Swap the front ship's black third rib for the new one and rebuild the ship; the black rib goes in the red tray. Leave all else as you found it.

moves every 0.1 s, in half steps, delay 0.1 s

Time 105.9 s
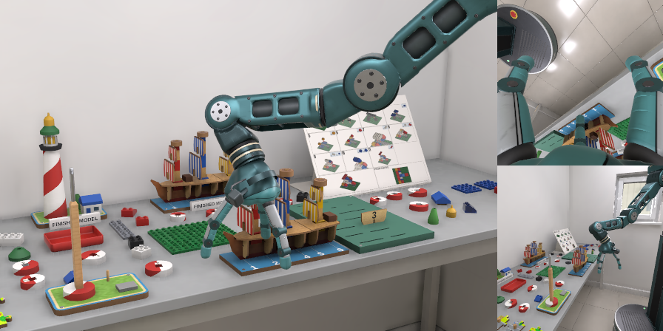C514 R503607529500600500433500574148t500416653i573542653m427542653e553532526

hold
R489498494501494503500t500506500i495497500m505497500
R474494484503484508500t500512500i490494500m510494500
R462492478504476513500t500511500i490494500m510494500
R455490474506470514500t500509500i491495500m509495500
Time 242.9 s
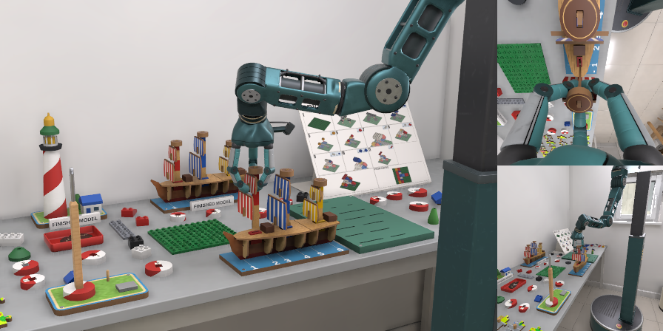C514 R504597595499600499496499400005t500491651i507504651m487508652e569542581

Ri477490484m527487481
Ri477490484m527487481
Ri477491484m527487481
Ri477491484m528487481
Ri477491484m528487481
Ri477491484m528487481
Ri477491484m528487481
Ri477491484m528487481
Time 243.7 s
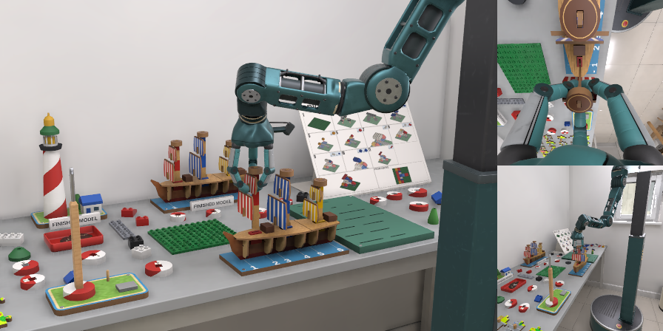C514 R503598595499600499496498400005t500491651i507504651m487508652e569542581

Ri477491484m528488481
Ri477491484m528488481
Ri477491484m528488481
R500500500500498500500i477491484m528488481
R500504502500496500500i477491484m528488481
R500506502500494500500i477492484m528488481
R500508502i477492484m528488481
R500508500i477492484m528488480
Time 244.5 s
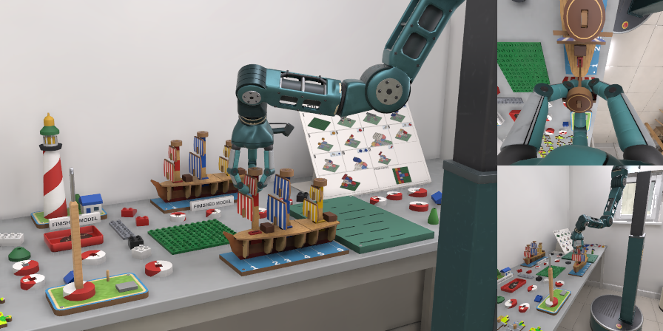C514 R503598596499600499499499400005t500491651i507504651m487508652e569542581

R500506500i477492484m528488480
R500504500i477492484m528488480
R500504500t500516491i477492484m528488481
R500504500i477492484m528488481
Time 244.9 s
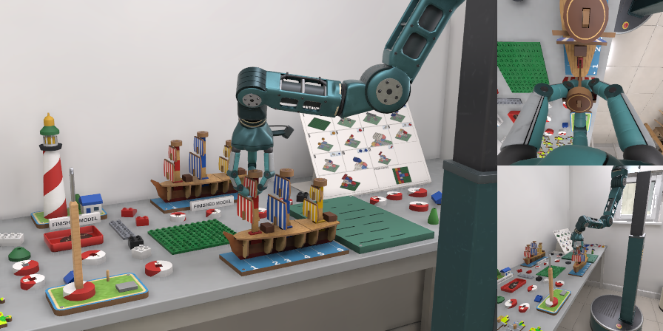C514 R503600596499600499499499400005t500491651i507504651m487508652e570542581

R500506500i477492484m529488481
R500510500i477492484m529488480
R502512500i477492484m529488480
R502514498t500517490i475491483m530487479
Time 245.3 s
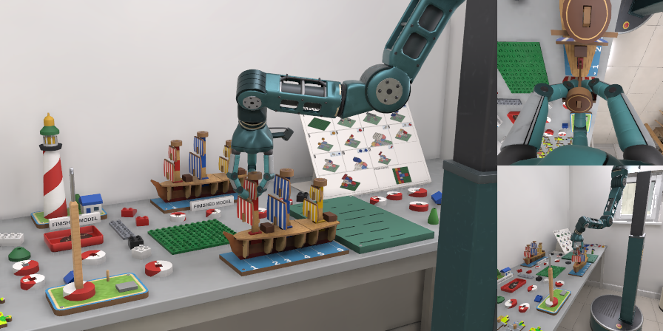C514 R503601596499600499499499400005t500491651i507504651m487508652e569542581

R502516498t500519488i473489480m533485476
R502516498t500522486i470488476m535484472
R502516500i470488476m535484472
R504516498t500521486i470488476m535484472
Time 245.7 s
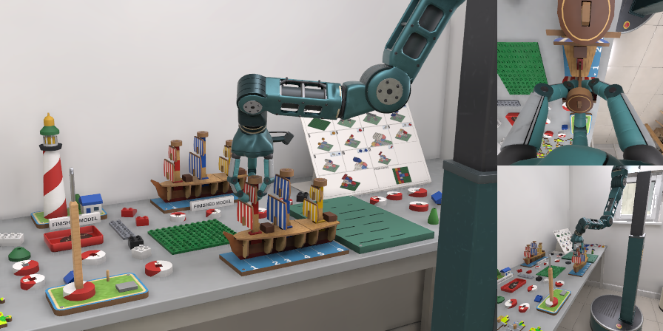C514 R503604595499600499499499400005t500491651i507504651m487508652e569542581

R504516498i470488476m535484472
R502516500i470488476m535484472
R502516500i470488476m535484472
R502514500i470488476m535484472
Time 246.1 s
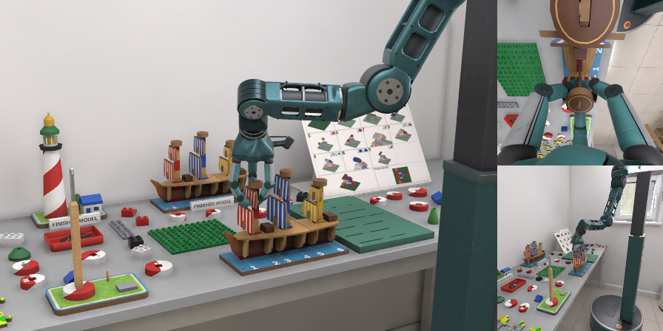C514 R503606595499600499499499400004t500491650i507504651m487507651e569542581

Ri471489478m535485473
Ri471489478m535485473
R502510500t500520487i471489478m535485473
Ri471489478m535485473
Rt500516491i478490484m527487481
R502504500t500505497i492497496m510496495
R500500500t500499500i501500500m500500501
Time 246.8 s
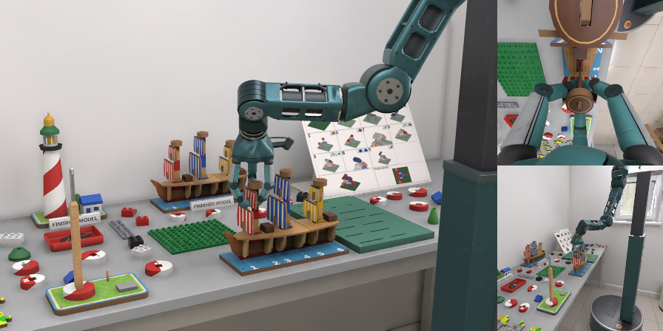C514 R503606595499600499499499400005t500491650i507504651m487508652e569542581

Rt500499500m499500500
Rt500499500i501501500m499501500
Rt500498500i501501500m499501499
R502500500t500494500i506504500m496502499
